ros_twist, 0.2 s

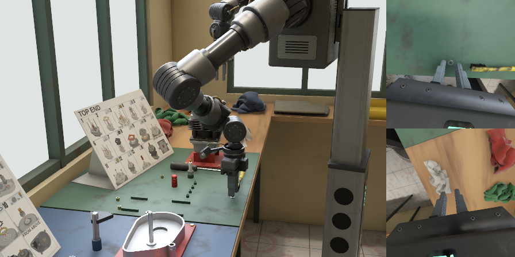R 489 -310 1088, 0 0 -100, 98 18 0, 20. L 206 278 831, 0 0 -100, 4 -100 0, 24. Base. Camera -261 1545 1435, 41 -87 -28, -90 -43 -1

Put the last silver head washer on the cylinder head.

right_twist: {linear: {x: 0.000, y: 0.000, z: 0.000}, angular: {x: 0.00, y: 0.00, z: 0.00}}
right_gripper: {position: 0.020}
left_twist: {linear: {x: -0.003, y: 0.000, z: -0.037}, angular: {x: 0.00, y: 0.00, z: 0.00}}
left_gripper: {position: 0.024}
cmd_vel: {linear: {x: 0.000, y: 0.000}, angular: {z: 0.00}}
